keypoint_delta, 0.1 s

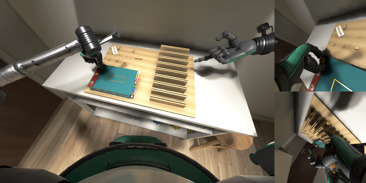R 289 249 361, -94 -26 21, -26 97 4, 56, tips 17 21 106, 27 143 97, 6 40 64, -10 38 59, -21 38 54. L -198 379 379, 0 100 1, 59 1 -81, 28, tips 15 -25 124, 23 -69 126, 6 -69 125, -10 -40 66, -21 -39 59. Base. Head 1 52. Camera 447, 0 87 50, 100 0 0

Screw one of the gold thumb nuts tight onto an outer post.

R500500500i500500500m500500501r500500500l501500500 L500501500498499503503499496t500498500i500502500m500502500r500500500l500500500 B500500500 E500500
